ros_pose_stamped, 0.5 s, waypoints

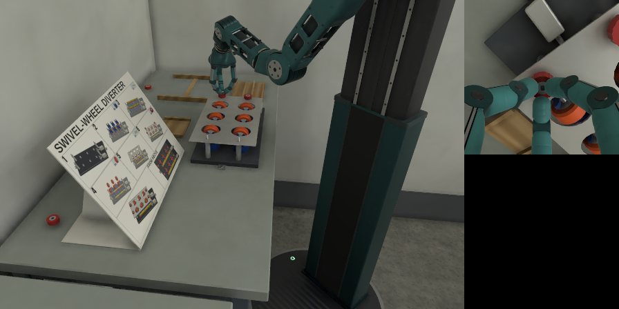R 59 -509 115, 1 0 -100, 41 91 0, 9, tips 0 -13 152, 11 6 153, -11 7 152. Base. Camera 805 467 632, -53 -65 -55, -78 63 1
pose: {position: {x: 0.0586, y: -0.5089, z: 0.1153}, orientation: {x: 0.210, y: 0.978, z: 0.002, w: 0.003}}
gripper: {position: 0.0095}
thumb: {thumb_x: 0.0000, thumb_y: -0.0131, thumb_z: 0.1520}
index: {index_x: 0.0112, index_y: 0.0065, index_z: 0.1525}
middle: {middle_x: -0.0113, middle_y: 0.0065, middle_z: 0.1524}
base: {forward: 0.0000, left: 0.0000, turn_left: 0.000}

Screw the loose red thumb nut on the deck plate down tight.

pose: {position: {x: 0.0571, y: -0.5077, z: 0.0993}, orientation: {x: 0.431, y: 0.902, z: 0.000, w: 0.002}}
gripper: {position: 0.0094}
thumb: {thumb_x: 0.0000, thumb_y: -0.0126, thumb_z: 0.1528}
index: {index_x: 0.0117, index_y: 0.0062, index_z: 0.1533}
middle: {middle_x: -0.0117, middle_y: 0.0062, middle_z: 0.1523}
base: {forward: 0.0000, left: 0.0000, turn_left: -0.001}
